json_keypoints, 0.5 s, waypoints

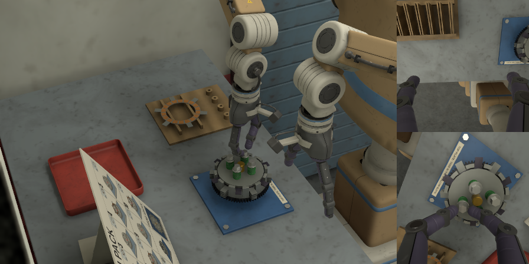R 347 -96 129, 0 0 -100, 87 49 -1, 13, tips 0 -15 146, 0 15 147. L 347 171 249, 0 0 -100, 0 -100 0, 126, tips 0 75 146, 0 -74 147. Base. Camera 862 920 1128, -28 -71 -64, -92 39 -3
{"right": {"points": [347.8, -95.3, 249.0, 332.7, -103.9, 129.1, 361.7, -87.5, 128.9], "thumb": [0.0, -14.9, 146.0], "index": [0.0, 15.0, 146.6]}, "left": {"points": [347.1, 170.8, 369.0, 346.9, 97.8, 249.0, 346.9, 243.9, 249.0], "thumb": [0.0, 74.6, 146.0], "index": [0.0, -74.1, 146.5]}, "base": [0.0, 0.0, 0.000]}

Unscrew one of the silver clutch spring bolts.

{"right": {"points": [347.2, -95.2, 242.1, 338.3, -100.5, 122.1, 355.6, -90.5, 122.1], "thumb": [0.0, -3.8, 142.0], "index": [0.0, -0.5, 140.7]}, "left": {"points": [346.8, 170.7, 369.0, 346.7, 97.8, 249.0, 346.7, 243.9, 249.1]}, "base": [0.6, -0.1, -0.001]}
